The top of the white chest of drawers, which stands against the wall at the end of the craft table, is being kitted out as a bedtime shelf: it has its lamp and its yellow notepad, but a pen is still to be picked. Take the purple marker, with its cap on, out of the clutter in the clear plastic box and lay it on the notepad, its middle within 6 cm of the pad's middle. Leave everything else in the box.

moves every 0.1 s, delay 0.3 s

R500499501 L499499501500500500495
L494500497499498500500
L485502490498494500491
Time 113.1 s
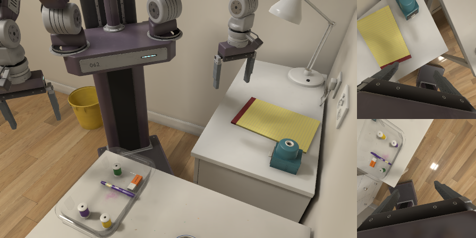C539 R396633403500600500406500466110e397527454 L547633456500600500406500466110e512527494

R499500501 L475503482497491500500
L467504477497491500495
L461505473497491501500
L457506470496491501496
L456507469496491501500
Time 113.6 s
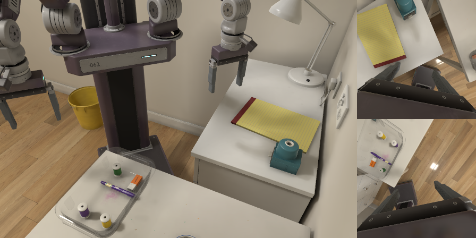C539 R396633403500600500406500466110e397527453 L540634450500600497410499457096e510527493

L455507469496491501495
L455507468496491501500
L455507467496491501495
L455507468496492501500
R500499501 L455507468496492501496
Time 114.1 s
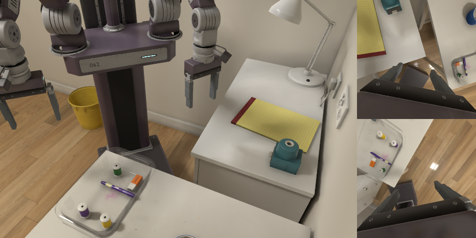C539 R396633403500600500406500466110e397527453 L517638434501600492418496443087e501528486

L455507468496491501500
L455508468496491501495
L455509468496491501500
L456510468496491501496
L456511468496491501500
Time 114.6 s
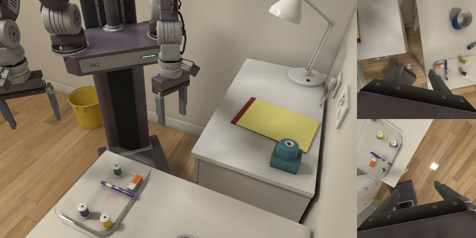C539 R396633403500600500406500466110e397527454 L493642416503599487428493430073e490534476

L457513468496491501495
L458516469496491501500
L458519470496492501496
L463522473496492501500
L471523478496491501495
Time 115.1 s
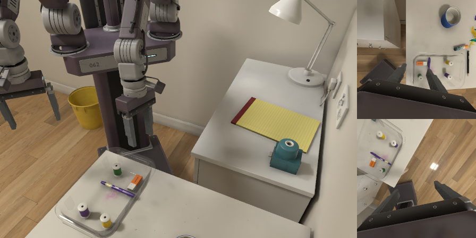C539 R396633403500600500406500466110e397527454 L468650397505598482443488419064e474550463

L481523485496491501500
L489522491496491501500
L496515496496493501500
L499506499
hold
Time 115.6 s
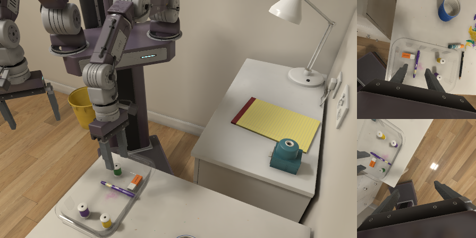C539 R396633403500600500406500466110e397527454 L454662387508597478457483411055e466568457

hold
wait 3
L501498501
hold
hold
L501500502500500500469
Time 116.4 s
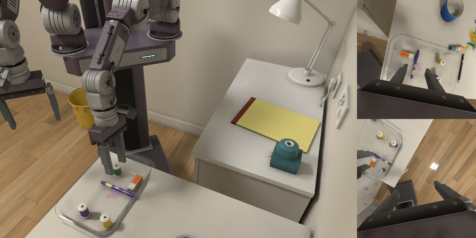C539 R396633403500600500406500466110e397527454 L453664386508597476459481411055e465569457

L501508501
L500516499501501500500
L500525497
L499530496
L499530497500500500500
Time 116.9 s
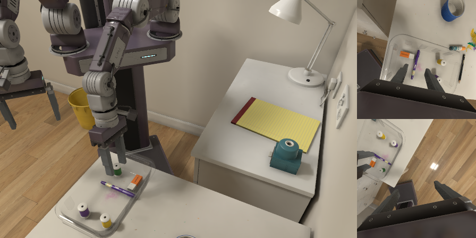C539 R396633403500600500406500466110e397527454 L453666386508597476459481411037e465569457

L499527497500501499500
L499522497500501500500
L500517498
L500512499
L500507500
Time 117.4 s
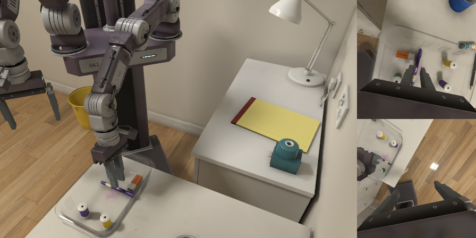C539 R396633403500600500406500466110e397527454 L453682383509597478458483411024e464590454

L500503501
hold
hold
L501499501500500500485
hold
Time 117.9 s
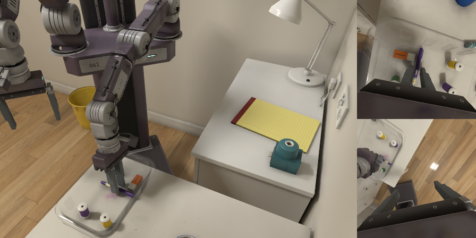C539 R396633403500600500406500466110e397527454 L453686383508597477458483411024e465595455

hold
hold
hold
hold
L500488501
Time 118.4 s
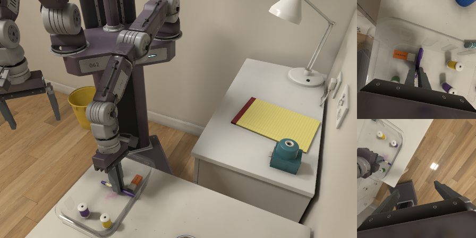C539 R396633403500600500406500466110e397527454 L453686383508597478458483411011e465596455

L500476501
L500465502
L502457503
L508451505
L516450509
L529460516
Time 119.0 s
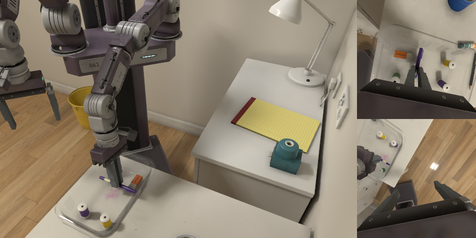C539 R396633403500600500406500466110e397527454 L452678383508597477458483411011e465586454

L541473522501500499500
L548486526502500499500
L551495527
L551500527502499499500
L551500528502499498500
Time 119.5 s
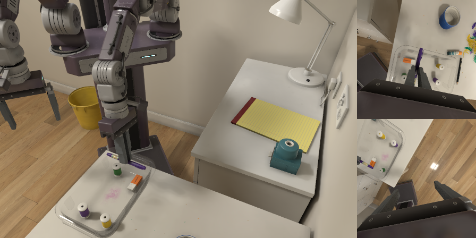C539 R396633403500600500406500466110e397527454 L464656388508597477458483411011e471559459

L551500528502500498500
L551500528502500499500
L551501527503500499500
L551500527
L551500527502500499500
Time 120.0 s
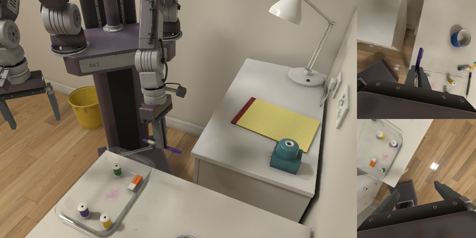C539 R396633403500600500406500466110e397527454 L490655403510597480457486411011e485546464

L551500527502499498500
L551501527502499498500
L550500527502500498500
L551500526
L551501526502500499500
